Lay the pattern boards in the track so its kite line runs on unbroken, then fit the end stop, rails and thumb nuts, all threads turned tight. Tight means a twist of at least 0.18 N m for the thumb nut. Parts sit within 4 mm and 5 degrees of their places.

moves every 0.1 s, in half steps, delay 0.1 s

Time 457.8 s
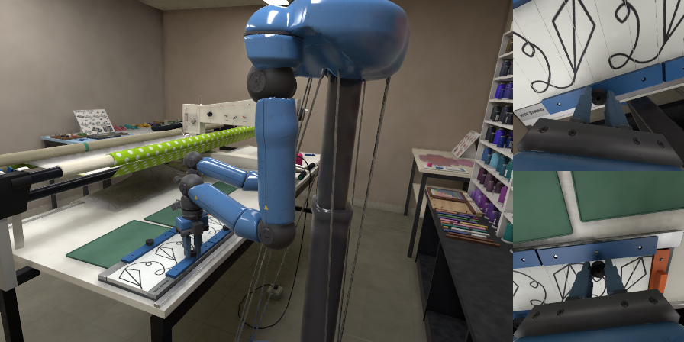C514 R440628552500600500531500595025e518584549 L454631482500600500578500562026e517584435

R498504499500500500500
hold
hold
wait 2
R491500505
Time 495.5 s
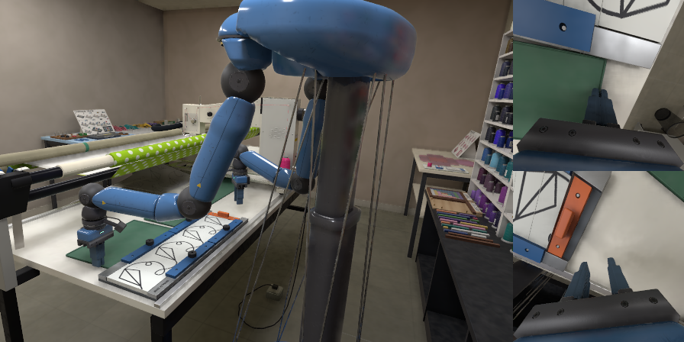C514 R484625593500600500469500595034e549584551 L380640475500600499466499406003e459579465

hold
L487500505
L469500510
L453500516502498501500
L445500519
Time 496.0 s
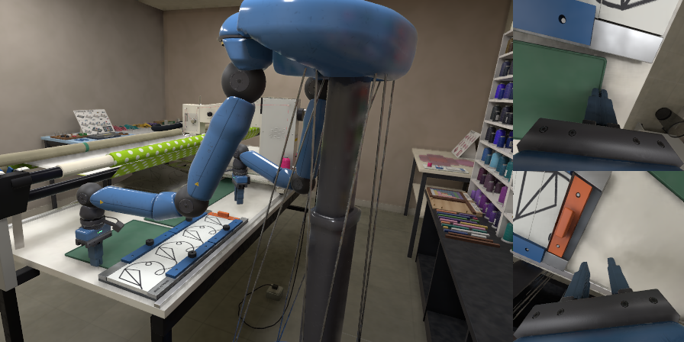C514 R484624593499600500469500595034e549584551 L377640476500600499465499406003e456577465

L452500517501494503500
L465498513501494503511
L481498507
hold
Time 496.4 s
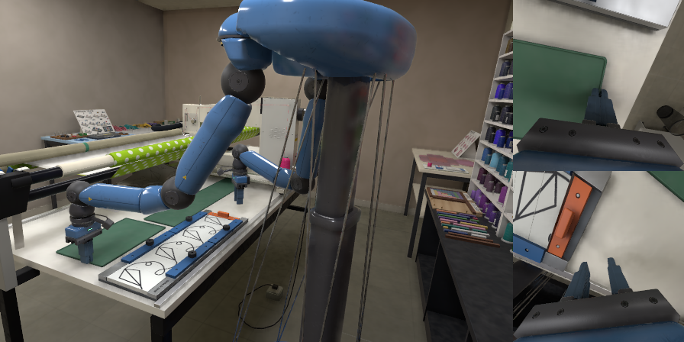C514 R484625593500600500469500595034e549584551 L368640479500600499465500406003e446572467

hold
hold
L501500498
L501498498
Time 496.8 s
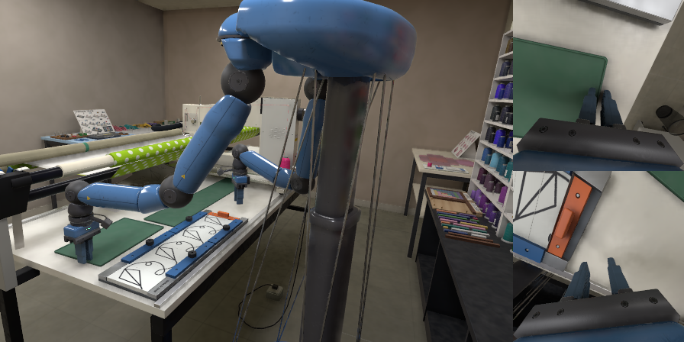C514 R484625593500600500469500595034e549584551 L367640480500600500467500406014e446572468

L500484500
L500466500
L500448500
L503442499
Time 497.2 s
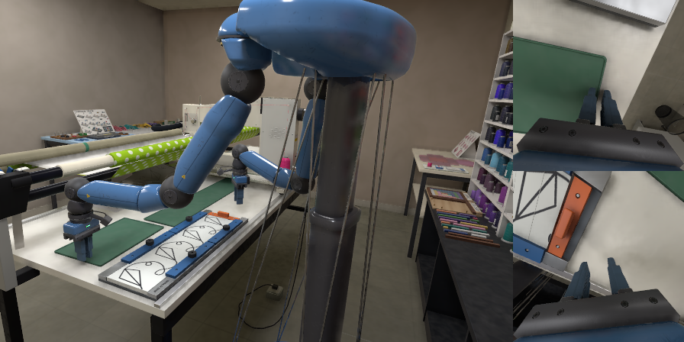C514 R484625593500600500469500595034e549584551 L367636480499600500467500406014e446572467

L502452501
L500468500
L498482499
L498492499
